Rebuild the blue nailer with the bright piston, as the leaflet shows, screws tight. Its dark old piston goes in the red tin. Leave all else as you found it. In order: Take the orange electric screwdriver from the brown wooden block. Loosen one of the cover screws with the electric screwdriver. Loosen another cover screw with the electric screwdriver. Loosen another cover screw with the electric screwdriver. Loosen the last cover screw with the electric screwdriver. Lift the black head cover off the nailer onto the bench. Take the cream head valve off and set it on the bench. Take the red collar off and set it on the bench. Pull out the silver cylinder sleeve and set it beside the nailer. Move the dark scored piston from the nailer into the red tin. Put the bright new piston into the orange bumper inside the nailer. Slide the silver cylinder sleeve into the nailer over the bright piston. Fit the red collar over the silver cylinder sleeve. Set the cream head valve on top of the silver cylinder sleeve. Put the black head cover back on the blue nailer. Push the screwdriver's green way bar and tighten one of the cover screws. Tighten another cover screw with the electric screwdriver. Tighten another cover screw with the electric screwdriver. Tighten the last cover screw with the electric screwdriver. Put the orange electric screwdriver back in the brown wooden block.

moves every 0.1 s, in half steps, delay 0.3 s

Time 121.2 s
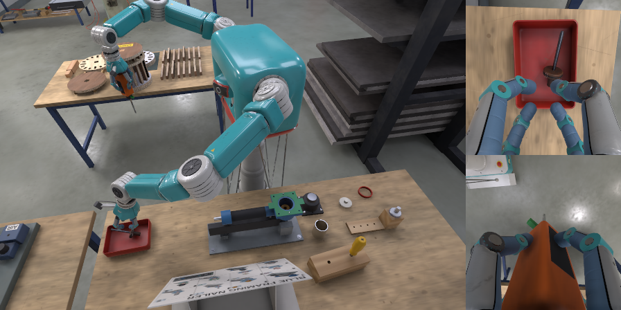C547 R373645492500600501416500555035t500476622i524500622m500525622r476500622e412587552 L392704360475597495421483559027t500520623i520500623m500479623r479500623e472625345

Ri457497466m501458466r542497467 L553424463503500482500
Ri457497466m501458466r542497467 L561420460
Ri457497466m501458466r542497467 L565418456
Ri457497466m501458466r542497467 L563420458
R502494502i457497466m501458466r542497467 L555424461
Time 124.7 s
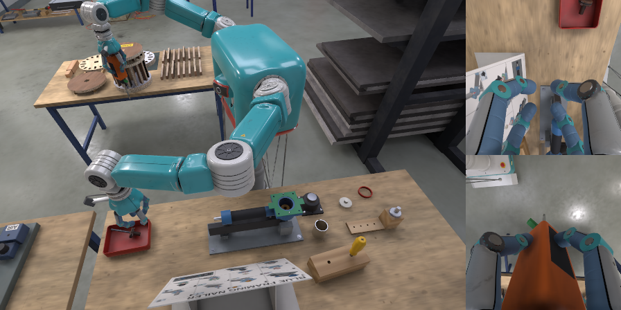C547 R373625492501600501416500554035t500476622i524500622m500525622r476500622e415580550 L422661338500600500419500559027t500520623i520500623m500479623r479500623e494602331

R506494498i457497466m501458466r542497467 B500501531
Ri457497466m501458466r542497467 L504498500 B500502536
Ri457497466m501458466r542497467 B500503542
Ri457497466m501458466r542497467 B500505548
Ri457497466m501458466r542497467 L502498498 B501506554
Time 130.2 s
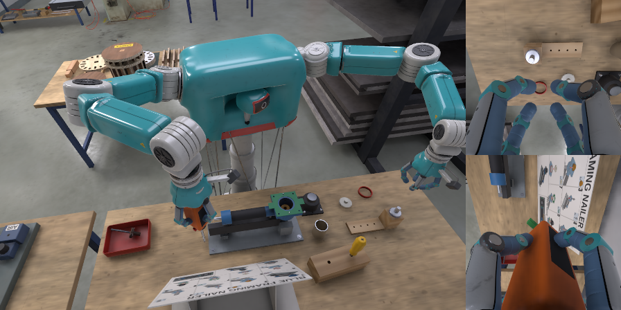C547 R472625318499600501440500420035t500476622i524500622m500525622r476500622e415580363 L636674364500600500437500422027t500520623i520500623m500479623r479500623e643608436

R506496500i457497466m501458467r542497467 L515592519
R504496498i457497466m501458467r542497467 L507576509
R502496500i457497466m501458467r542497467 L504552504500500498500
Ri457497466m501458467r542497467 L500524504
Ri457497466m501458467r542497467
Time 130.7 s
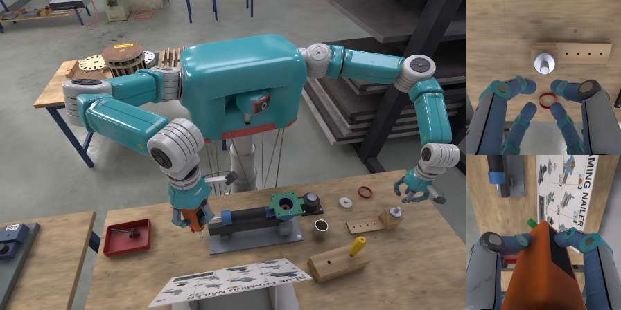C547 R472625318499600500440500420035t500476622i524500622m500525622r476500622e416580363 L642700369499600500439499421027t500520623i520500623m500479623r479500623e644619436

Ri457497466m501458467r542497467
Ri457497466m501458467r542497467
Ri457497466m501458467r542497467 L498502498t500498500i499500500m500502499r503500499
Ri457497466m501458467r542497467 L495512492t500495498i494500498m500508497r508500497
Ri457497466m501458467r542497467 L493522489t500499500i499500500m500502500r502500500
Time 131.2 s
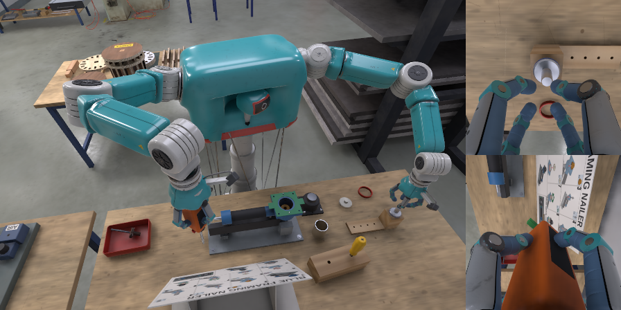C547 R472625318499600500440500420035t500476622i524500622m500525622r476500622e416580363 L642706370500600500439500421027t500520623i520500623m500479623r479500623e644621436

Ri457497466m501458467r542497467 L497526492t500497498i495500498m500505498r505500498
Ri457497466m501458467r542497467 L500522498t500501501i501500501m500499501r499500501
Ri457497466m501458467r542497467 Lm500498501r498500501
Ri457497466m501458467r542497467
Ri457497466m501458467r542497467 L500496502
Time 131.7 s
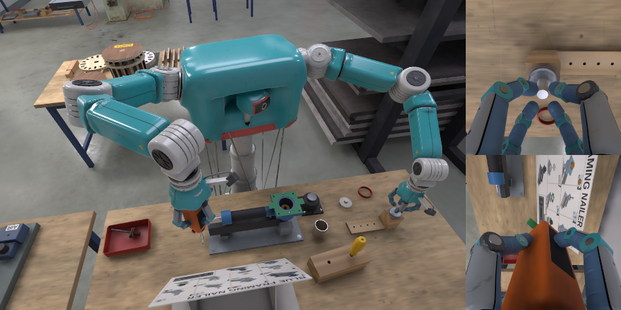C547 R472625318499600500440500420035t500476622i524500622m500525622r476500622e416580363 L641711367500600500439500421019t500517622i516500622m500484622r484500622e642625432

Ri457497466m501458467r542497467
Ri457497466m501458467r542497467 Lt500495500i496500500m500504500r505500500
Ri457497466m501458467r542497467
Ri457497466m501458467r542497467 Lt500495500i496500500m500505500r505500500
Ri457497466m501458467r542497467 Lt500495500i495500500m500505500r505500500
Ri457497466m501458467r542497467 Lt500495500m500505500r505500500
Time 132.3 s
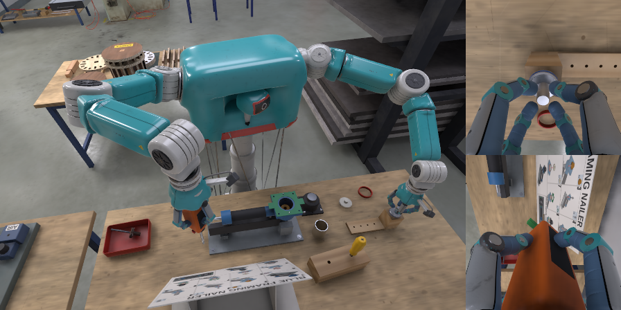C547 R472625318499600500440500420035t500476622i524500622m500525622r476500622e416580363 L641712367500600500439500421019t500516623i516500623m500483623r484500623e642625432

Ri457497466m501458467r542497467 Lt500499500i499500500m500501500r502500500
Ri457497466m501458467r542497467 Lt500494496i491500495m500509495r509500495
Ri457497466m501458467r542497467 Lt500487492i482500489m500518489r518500488
Ri457497466m501458467r542497467 Lt500482489i476500484m500524484r524500483
Ri457497466m501458467r542497467 Lt500483490i477500485
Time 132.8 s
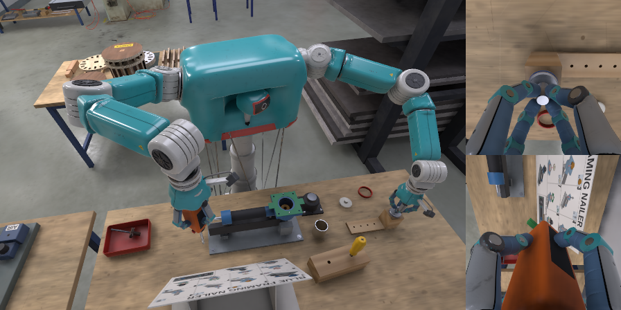C547 R472625318499600500440500420035t500476622i524500622m500525622r476500622e416580363 L641712367500600500439500421012t500512624i513500624m500487624r488500624e642625432

Ri457497466m501458467r542497467 L498496502t500484490r522500485
Ri457497466m501458467r542497467 Lm500522485
Ri457497466m501458467r542497467
Rt500532479i457497466m501458467r542497467
Ri457497466m501458467r542497467
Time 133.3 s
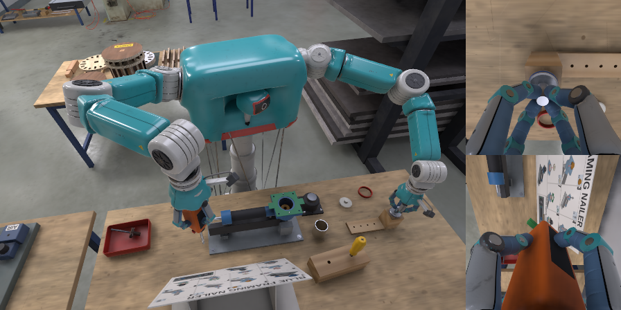C547 R472625318499600500440500420035t500476622i524500622m500525622r476500622e416580363 L641712367500600500439500421009t500511623i512500622m500488623r489500623e642625432

R501498508i457497466m501458467r542497467 L500488502
R509510521i457497466m501458467r542497467 L500470502
R520524535500502500500i457497466m501458467r542497467 L500450502
R529538550500508500500i457497466m501458467r542497467 L498432502e508460507
R534548562500514498500i457497466m501458467r542497467 L498418502
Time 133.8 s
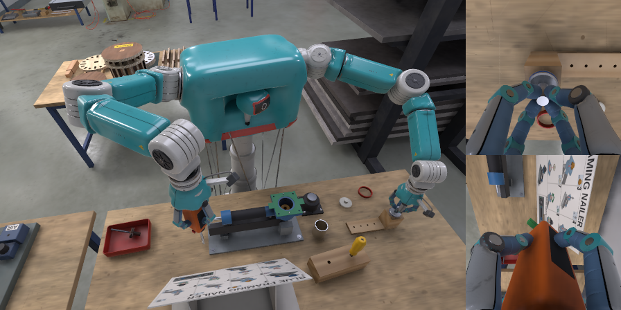C547 R473626319499600500440500420035t500476622i524500622m500525622r476500622e416580363 L641711367500600500439500421009t500511623i512500622m500488622r489500623e642624433

R538552569500516498500i457497466m501458467r542497467 L496404502
R536550566500516500500i457497466m501458467r542497467 L484402503
R531542554500514500500i457497466m501458467r542497467 L456412501
R522528537500510498500i457497466m501458467r542497467 L428430501
R509510519i457497466m501458467r542497467 L410448500
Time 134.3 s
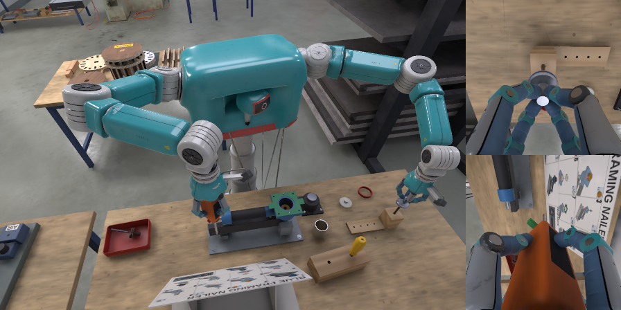C547 R482639333499600500432500426035t500476622i524500622m500525622r476500622e416583361 L641690367501600499439500421009t500511623i512500622m500488622r489500623e644611437

R501500508i457497466m501458467r542497467 L402462500
Ri457497466m501458467r542497467 L400470501500500502500
R500494502i457497466m501458467r542497467 L398472501
Ri457497466m501458467r542497467 L398472501e481488461
Ri457497466m501458467r542497467e502494502 L398470501
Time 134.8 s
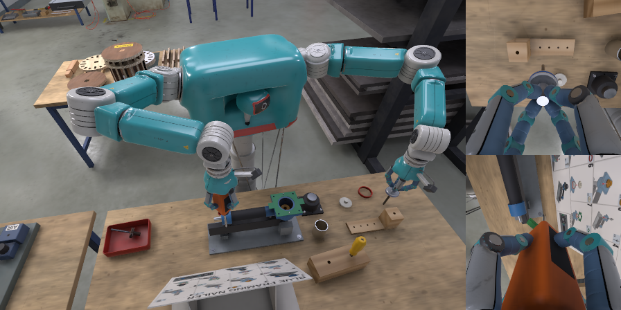C547 R486645340499600500428500431035t500476622i524500622m500525622r476500622e417584361 L619675367501600500439500421009t500511623i512500622m500488622r489500623e643606434

Ri457497466m501458467r542497467 L398470501
Ri457497466m501458467r542497467 L398472503
Ri457497466m501458467r542497467 L398472503
Ri457497466m501458467r542497467 L398470501
Ri457497466m501458467r542497467 L398470501
